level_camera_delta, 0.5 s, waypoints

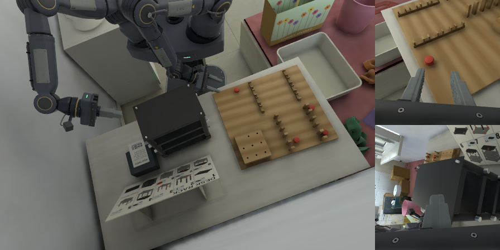R -372 733 329, 88 48 -5, -44 77 -45, 0. L -23 995 558, 80 59 -10, -23 14 -96, 40. Base. Camera 1092, -16 93 35, 99 17 0

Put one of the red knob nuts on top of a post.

R500500500500500500501 L566553509485470508500
